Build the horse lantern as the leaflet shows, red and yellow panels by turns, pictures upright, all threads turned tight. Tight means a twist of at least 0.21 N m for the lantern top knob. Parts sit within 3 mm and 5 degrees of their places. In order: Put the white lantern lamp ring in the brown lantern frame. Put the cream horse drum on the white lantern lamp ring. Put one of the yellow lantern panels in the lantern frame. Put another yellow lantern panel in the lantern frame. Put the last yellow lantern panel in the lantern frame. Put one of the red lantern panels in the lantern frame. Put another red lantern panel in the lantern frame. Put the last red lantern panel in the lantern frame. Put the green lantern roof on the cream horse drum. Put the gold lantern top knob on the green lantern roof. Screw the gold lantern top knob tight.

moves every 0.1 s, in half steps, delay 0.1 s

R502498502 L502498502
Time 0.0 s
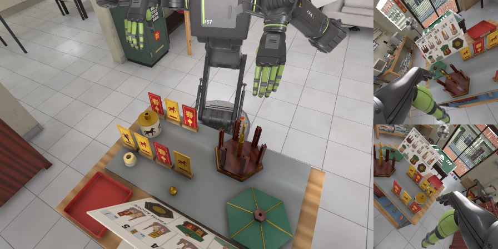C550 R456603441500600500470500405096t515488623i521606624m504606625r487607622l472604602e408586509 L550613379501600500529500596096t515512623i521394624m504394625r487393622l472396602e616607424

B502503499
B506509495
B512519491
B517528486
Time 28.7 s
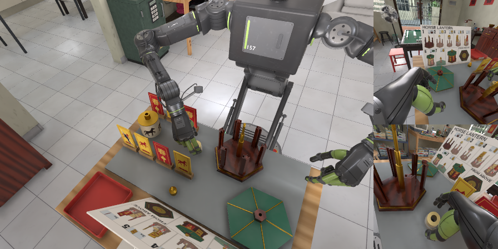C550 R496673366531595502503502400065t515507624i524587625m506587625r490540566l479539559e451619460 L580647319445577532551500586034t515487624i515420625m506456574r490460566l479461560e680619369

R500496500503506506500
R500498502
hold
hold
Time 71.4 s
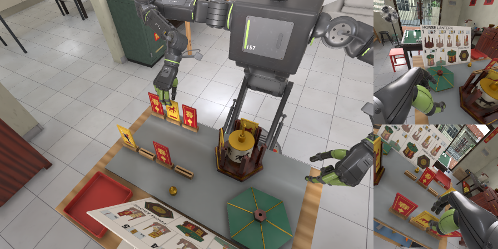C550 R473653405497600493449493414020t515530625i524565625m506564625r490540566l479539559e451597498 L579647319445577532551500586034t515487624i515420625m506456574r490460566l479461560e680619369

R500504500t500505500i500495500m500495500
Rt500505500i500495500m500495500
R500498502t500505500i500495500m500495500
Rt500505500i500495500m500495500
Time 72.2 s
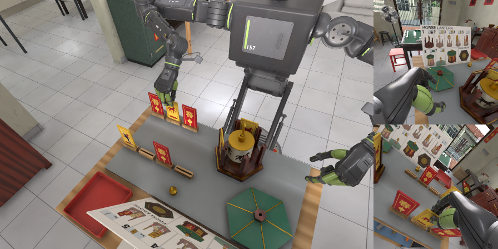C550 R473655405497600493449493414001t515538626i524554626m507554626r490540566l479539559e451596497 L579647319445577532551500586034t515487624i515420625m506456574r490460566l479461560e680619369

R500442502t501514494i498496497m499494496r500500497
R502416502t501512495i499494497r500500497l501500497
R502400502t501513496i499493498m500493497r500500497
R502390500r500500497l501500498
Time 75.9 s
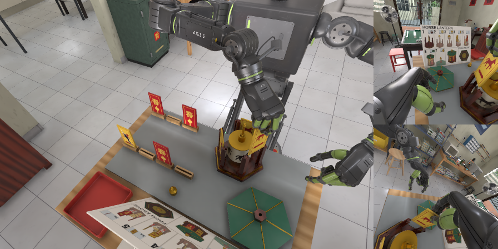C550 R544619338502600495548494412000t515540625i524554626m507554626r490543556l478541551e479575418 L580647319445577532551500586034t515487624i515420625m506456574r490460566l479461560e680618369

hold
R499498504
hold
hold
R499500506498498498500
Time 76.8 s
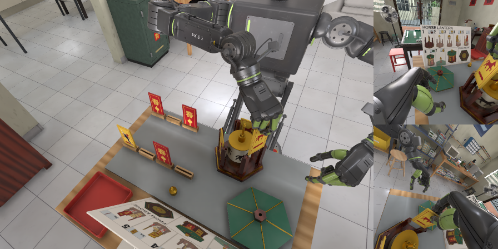C550 R543621339503600494549493413000t516540625i524554626m507554626r490543556l478541551e478576419 L580647319445577532551500586034t515487624i515420625m506456574r490460566l479461560e680618369

R500510502
hold
R499500504
hold
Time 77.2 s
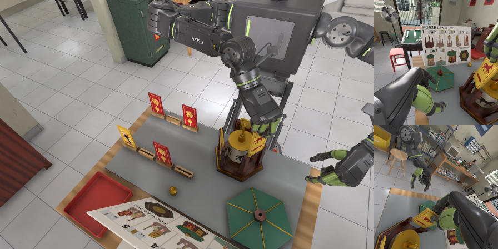C550 R543623338503600494549493413000t516540625i524554626m507554626r490543556l478541551e478577418 L580647319445577532551500586034t515487624i515420625m506456574r490460566l479461560e680618369

hold
R498526502e498510498
R498558502e497524494
R499580504e495536491
R500582502e497534492
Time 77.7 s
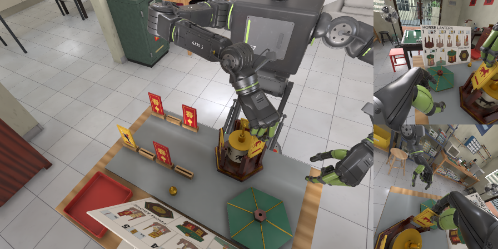C550 R543629338503600494549493413000t516540625i524554626m507554626r490543556l478541551e477580418 L580647319445577532551500586034t515487624i515420625m506456574r490460566l479461560e680618369

R500574502e499536490
R499560504e499532492
R499542504e501522494
R499526504e503514494
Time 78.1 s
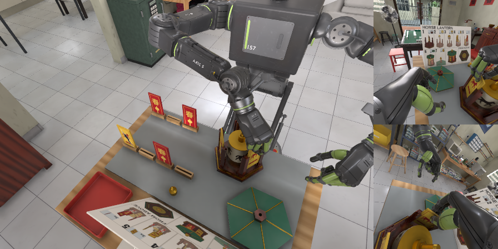C550 R543646338503600494549494413000t516540625i524554626m507554626r490543556l478541551e476587416 L580647319445577532551500586034t515487624i515420625m506456574r490460566l479461560e680618369

R499514504e503508496
Re502500498
R499502504500498500500
hold
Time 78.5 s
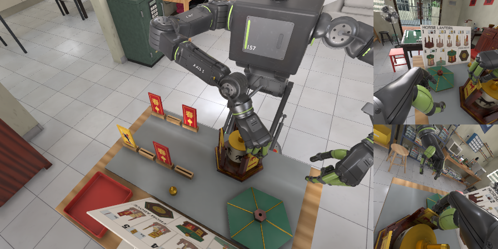C550 R543649338503600494549493413000t516540625i524554626m507554626r490543556l478541551e477588416 L580647319445577532551500586034t515487624i515420625m506456574r490460566l479461560e680619369

hold
Rt502510497i498495498m499495497
Rt500503499i499498499m500498499
Rt500499500i500501500m500501500
R498500502t500497500i501503500m500503500
Rt500495500i501505500m500505500
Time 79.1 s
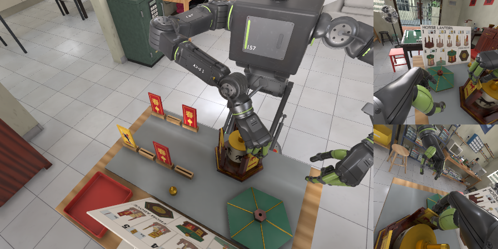C550 R543649338503600494550493414001t515538625i524555626m507554625r490543556l478541551e476588416 L580647319445577532551500586034t515487624i515420625m506456574r490460566l479461560e680619369

Rt500485499i500515499m500515499r500499502l500499502
Rt500487500i499512500m500513500r500498506l501498506
Rt500492500m500509500r500499504
Rm500502500r500499503l500499502
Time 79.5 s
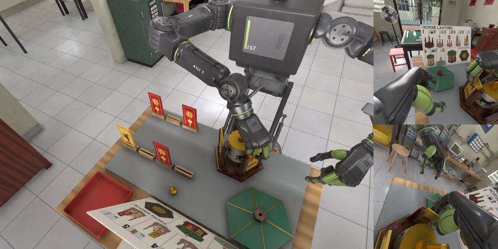C550 R543650338503600494550493414025t516527624i524567625m507567625r490541559l478540554e477589416 L580647319445577532551500586034t515487624i515420625m506456574r490460566l479461560e680619369

R499498504r500500502l500500502
hold
R500496502r500500502
R500490502r500500502l500500502
R499466504r500500502
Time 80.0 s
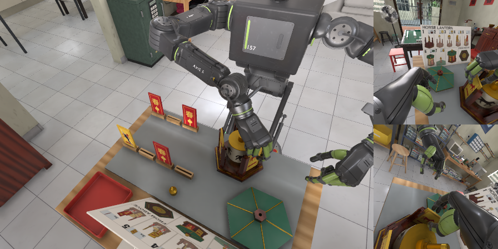C550 R543649338503600494550493414029t516525625i523569625m507569625r490541563l478539558e476589416 L580647319445577532551500586034t515487624i515420625m506456574r490460566l479461560e680619369

R499440504r500500502
R499418504
R495406507500504500500l501500500e502454512
R476424527500514500500e486448532
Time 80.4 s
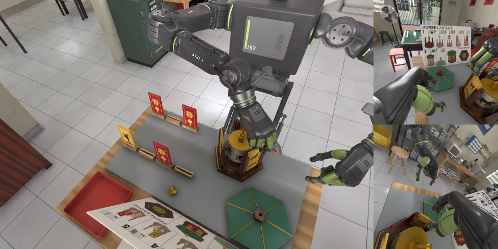C550 R543636338503600494550493413029t516525625i523569625m507569625r490541565l478539560e476584417 L580647319445577532551500586034t515487624i515420625m506456574r490460566l479461560e680619369

R455452551500526500500
R441478565500534500500
R439492569500534498500
R441502569500534500500
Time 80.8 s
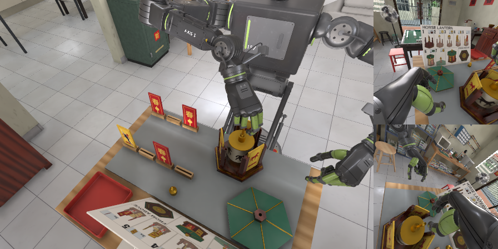C550 R533627349502600493531492405029t516525625i523569625m507569625r490541565l479539560e470574427 L580647319445577532551500586034t515487624i515420625m506456574r490460566l479461560e680618369

R441506567500536500500e468482562
R443508567500536500500
R441512569500536500500
R439514569500534500500
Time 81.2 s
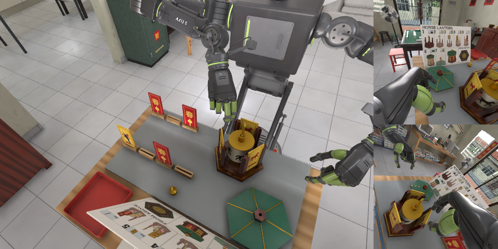C550 R520628363501600491505491401029t516525625i523569625m507569625r490541565l479539560e462571441 L580647319445577532551500586034t515487624i515420625m506456574r490460566l479461560e680619369

R439516569502534500500
R441518567502536502500e479504556
R441522567500536502500e483506556
R441526567500534502500
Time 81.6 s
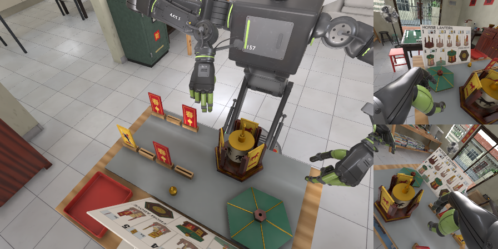C550 R507632377499600491479491403029t516525625i523569625m507569625r490541565l479539560e456573455 L579647319445577532551500586034t515487624i515420625m506456574r490460566l479461560e680619369

R441528567502534500500
R443538565502534500500
R448546558500530502500
R467548538500518502500
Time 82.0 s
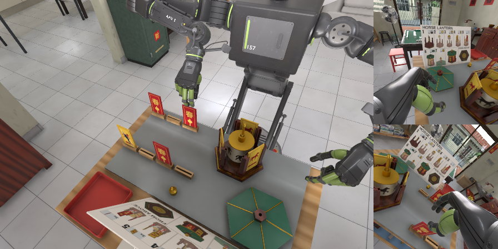C550 R494640391497600492455491411029t516525625i523569625m507569625r490541565l479539560e452579468 L580647319445577532551500586034t515487624i515420625m506456574r490460566l479461560e680619369

R488542517502508500500e494518501
R497524506e499504494
hold
hold
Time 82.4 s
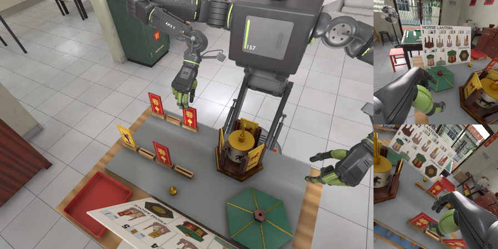C550 R491648394496600492450491414029t515525625i523569625m507569625r490541565l479539560e450583470 L579647319445577532551500586034t515487624i515420625m506456574r490460566l479461560e680619369

hold
R502514502498502500500t500506500i500495500m500496501
R502530502498504500500
R500534502t499506500i500495500m500495500
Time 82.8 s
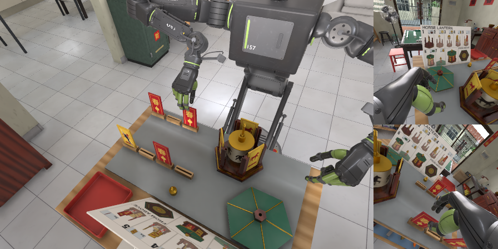C550 R491650394496600492449491415025t516527625i524567626m507567626r490541565l479539560e450584470 L580647319445577532551500586034t515487624i515420625m506456574r490460566l479461560e680619369

R500528502t499505500i500495500m500494500
R500516502t500505500i500495500m500494500
Rt500505500i500494500m500494500
Rt500506500i500494500m500494500
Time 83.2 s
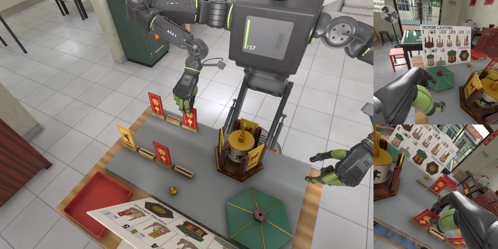C550 R491655394496600492448491415011t515534625i524560626m507560626r490541565l479539560e449588467 L579647319445577532551500586034t515487624i515420625m506456574r490460566l479461560e680619369

Rt500506500i500494500m500494500
Rt500506500i500494500m500494500
Rt500502499i500498499m500498499
Rt501507497i499498498m499497498l500500499
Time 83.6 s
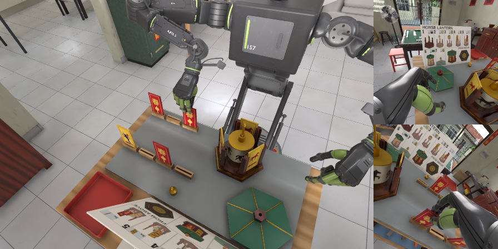C550 R491655394496600492448491415001t515538626i524554626m507554626r490541565l479539560e449588467 L580647319445577532551500586034t515487624i515420625m506456574r490460566l479461560e680619369

R499496504t501511495i499496498m499496497r500500497l500500497
R501472504t501513495i499495498m499495497
R504444501500498502500t501511496r500500497
R513426492500486500500r500500497l501501498e510458513
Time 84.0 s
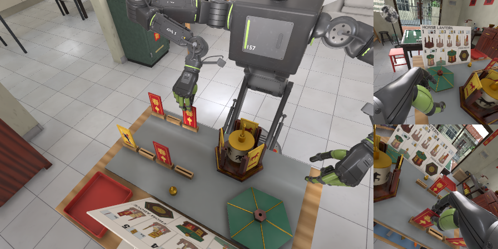C550 R491651394496600492448491415000t515540624i524554625m506554625r490541563l479539557e450587468 L579647319445577532551500586034t515487624i515420625m506456574r490460566l479461560e680619369

R526422483500474500500l501501498e510454513
R533428480500466500500r500500497l501501498e511462509
R535438476500464500500r500500497l500500498
R535446476500464498500
